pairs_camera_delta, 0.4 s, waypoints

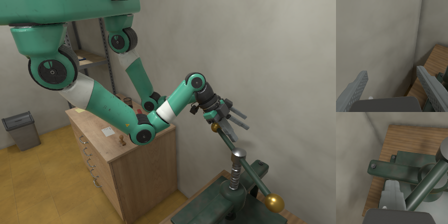R 232 91 687, 59 78 20, -62 60 -51, 0. L 348 44 882, 85 53 7, -23 48 -85, 80. Base. Camera 1671, -5 -88 -48

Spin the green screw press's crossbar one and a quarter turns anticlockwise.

R: position x=-99 y=+34 z=-48 rotation rx=+1.7 ry=+8.2 rz=-4.0 | L: position x=-2 y=+0 z=+1 rotation rx=+0.0 ry=+0.0 rz=+0.0 | base forward=+0 left=+0 turn_left=+0.0
